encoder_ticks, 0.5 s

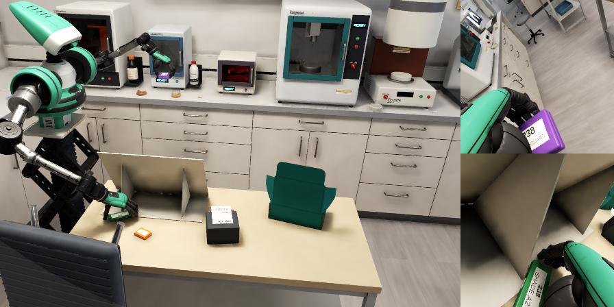R joints 9 76 -31 80 120 -40 -55, 425 -453 857, -3 14 -99, 88 47 4, 96, tips 15 -12 123, 21 106 124, 4 106 125, -12 107 121, -28 104 102. L joints -5 80 32 119 75 -84 28, 422 403 1192, 1 0 -100, -100 -9 -1, 53, tips 15 -13 124, 22 -80 125, 3 -81 125, -12 -81 121, -28 -77 109. Torso joints 351. Base. Camera 959 -1764 1818, -6 89 -45, 100 9 3
2147,2908,1695,2958,3410,1596,1425,96,15,-12,123,21,106,124,4,106,125,-12,107,121,-28,104,102,1996,2958,2410,3401,2899,1090,2369,53,15,-13,124,22,-80,125,3,-81,125,-12,-81,121,-28,-77,109,351,0,0,2048

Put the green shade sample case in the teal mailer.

2146,2912,1695,2963,3409,1596,1431,72,15,1,126,21,91,125,4,98,125,-12,91,121,-28,92,108,1997,2959,2410,3401,2899,1090,2370,38,16,-34,121,21,-69,124,4,-75,124,-12,-77,121,-28,-78,109,351,0,0,2048
